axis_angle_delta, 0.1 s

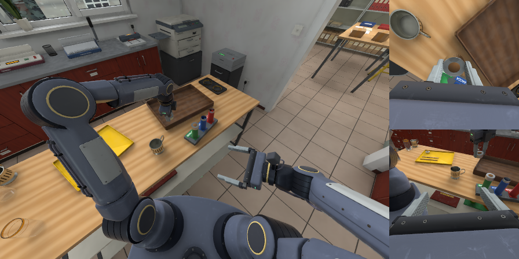R 270 -75 242, 31 88 -36, 95 -29 12, 110. L 528 222 184, 20 9 -98, 98 2 21, 44. Base. Camera 47 11 685, 62 9 -78, 15 -99 0

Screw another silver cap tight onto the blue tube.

right position: 0.0 0.0 0.0; rotation: 0.47 -0.70 0.53 0.1
left position: 2.3 -6.2 -0.3; rotation: -0.28 0.17 0.94 14.4; gripper: 3.4
base: 0.0 0.0 0.0
